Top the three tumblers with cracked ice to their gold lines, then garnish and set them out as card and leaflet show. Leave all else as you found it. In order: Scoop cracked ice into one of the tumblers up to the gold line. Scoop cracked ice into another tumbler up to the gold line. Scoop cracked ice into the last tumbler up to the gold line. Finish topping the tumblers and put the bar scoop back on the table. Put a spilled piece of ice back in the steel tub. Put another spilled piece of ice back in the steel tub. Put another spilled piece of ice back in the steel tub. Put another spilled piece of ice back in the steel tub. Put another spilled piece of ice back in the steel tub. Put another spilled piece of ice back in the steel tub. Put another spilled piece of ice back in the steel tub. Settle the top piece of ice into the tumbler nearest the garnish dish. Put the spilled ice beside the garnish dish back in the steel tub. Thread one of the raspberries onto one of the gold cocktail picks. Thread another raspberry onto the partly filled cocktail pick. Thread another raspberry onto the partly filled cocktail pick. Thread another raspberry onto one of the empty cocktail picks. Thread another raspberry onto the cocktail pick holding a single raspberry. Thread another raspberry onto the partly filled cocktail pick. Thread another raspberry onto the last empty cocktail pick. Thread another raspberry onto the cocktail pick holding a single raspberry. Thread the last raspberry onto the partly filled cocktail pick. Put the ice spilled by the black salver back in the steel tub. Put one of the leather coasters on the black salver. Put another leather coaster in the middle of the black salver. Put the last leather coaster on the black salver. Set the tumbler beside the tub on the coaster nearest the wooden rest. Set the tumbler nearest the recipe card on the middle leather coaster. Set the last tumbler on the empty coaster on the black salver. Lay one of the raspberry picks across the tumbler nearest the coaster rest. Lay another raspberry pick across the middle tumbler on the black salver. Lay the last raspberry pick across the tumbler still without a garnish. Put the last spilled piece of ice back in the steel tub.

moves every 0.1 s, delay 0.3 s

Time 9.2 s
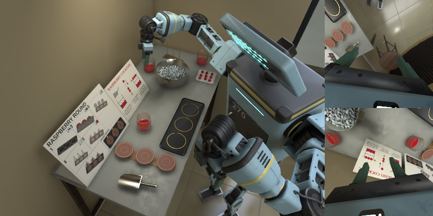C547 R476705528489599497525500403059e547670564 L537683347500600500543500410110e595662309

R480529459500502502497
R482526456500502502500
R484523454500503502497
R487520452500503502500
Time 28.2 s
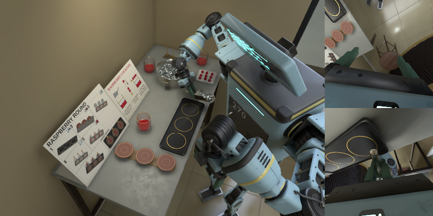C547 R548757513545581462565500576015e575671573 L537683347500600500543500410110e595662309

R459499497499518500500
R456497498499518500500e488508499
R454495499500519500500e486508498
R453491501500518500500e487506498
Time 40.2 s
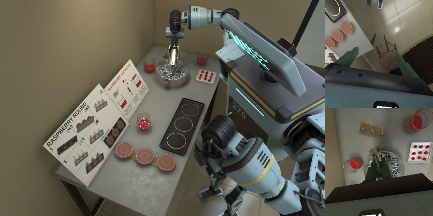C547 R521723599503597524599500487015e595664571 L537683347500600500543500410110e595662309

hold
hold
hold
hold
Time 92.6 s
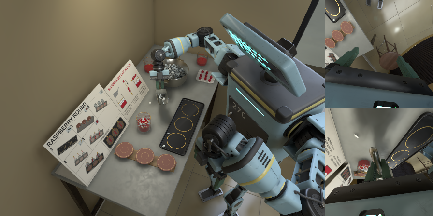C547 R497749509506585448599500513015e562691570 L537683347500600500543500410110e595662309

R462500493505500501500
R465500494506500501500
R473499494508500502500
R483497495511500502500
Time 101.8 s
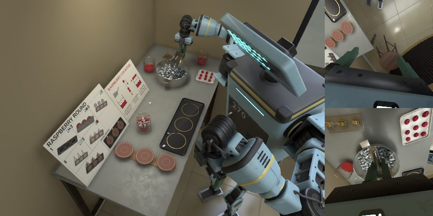C547 R535736592495600492587501450015e609690569 L537683347500600500543500410110e595662309

R491483504513501490500
R489480505515500488500
R489479506515500488500e475468507
R490480506514500489500e476462505
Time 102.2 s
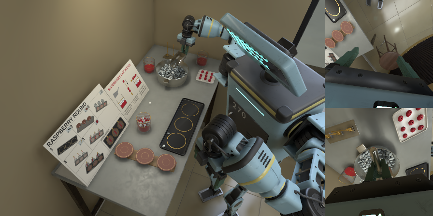C547 R537735592497600496579500439015e611689569 L537683347500600500543500410110e595662309

R492485504511500492500e480468502
R494490502507500495500e486480501
R497495501504500497500
hold
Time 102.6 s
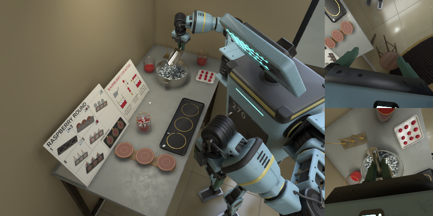C547 R532726594514597518579500439015e600675572 L537683347500600500543500410110e595662309

R501500501
hold
hold
hold
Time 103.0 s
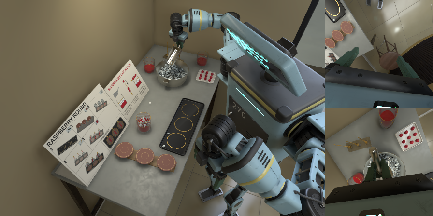C547 R531723594519595525579500439015e596669572 L537683347500600500543500410110e595662309

R503507504501500499500
R507515508502500498500
R510524513504500497500
R512530516505500496500
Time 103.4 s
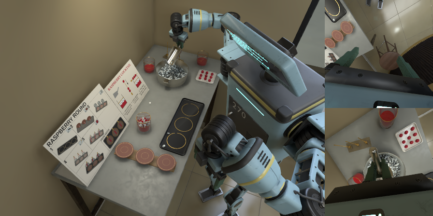C547 R531723595519595525579500439015e597669572 L537683347500600500543500410110e595662309

R509528512505500496500e497505501
R504522506505500497500
R500515500504500497500
R498511497504500497500
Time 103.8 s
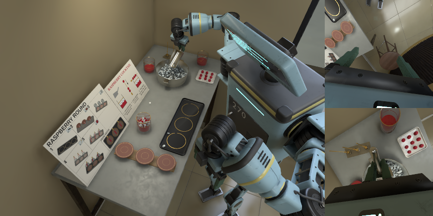C547 R535733600524592530579500439015e597669572 L537683347500600500543500410110e595662309

R497511496504500498500
R497510496503500498500
R497510496
R497509496
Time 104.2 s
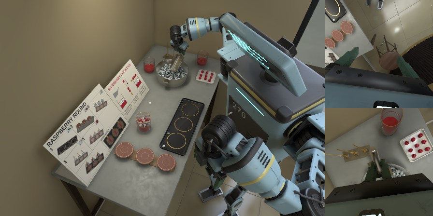C547 R536741601528589536579500439015e593671572 L537683347500600500543500410110e595662309

R497508496
R497508497498500501500
R498508497497500502500
R498508497498500502500
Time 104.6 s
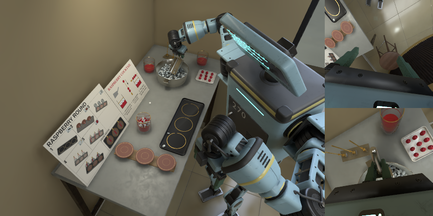C547 R534746599530587539579500439015e590671573 L537683347500600500543500410110e595662309

R498508497498500502500e501506500
R498508497498500502500
R498508497497500502500
R498507497496500503500
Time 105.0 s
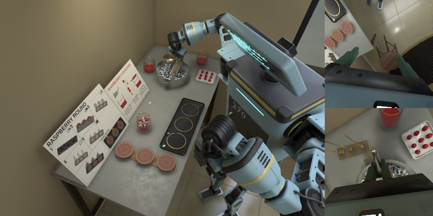C547 R533749598528589536579500439015e589672573 L537683347500600500543500410110e595662309

R496508495495500504500
R495510494494500505500
R494510493492500506500
R493510492492500506500
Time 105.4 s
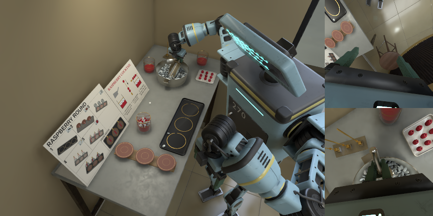C547 R532753597524592532579500439015e590674573 L537683347500600500543500410110e595662309

R493509492493500505500
R494507492494500505500
R494506492495500504500
R494506493496500504500e503508500
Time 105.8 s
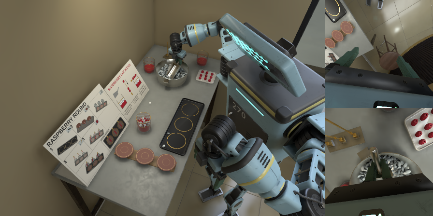C547 R530757594516596521579500439015e592677573 L537683347500600500543500410110e595662309

R494506493496500504500
R495505494496500503500
R495505494496500503500
R496504495497500503500
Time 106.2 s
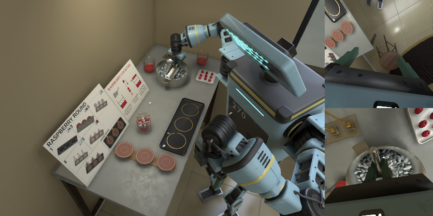C547 R527760591510599513579500439015e593680573 L537683347500600500543500410110e595662309

R497503496497500502500
R498501497497500502500
R499497499497500503500
R501493502495500504500
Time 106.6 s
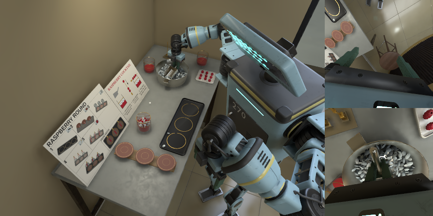C547 R526762588505600507579500439015e594682573 L537683347500600500543500410110e595662309

R502491503493500506500
R503489504492500507500
R503489504490500508500
R503490504488500509500e515514496
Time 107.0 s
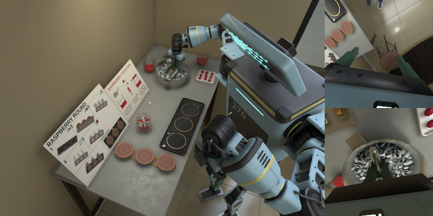C547 R525761588502600502579500439015e596682573 L537683347500600500543500410110e595662309

R503490504486500511500
R503490505485500511500
R505487507485500511500
R505484509486501511500
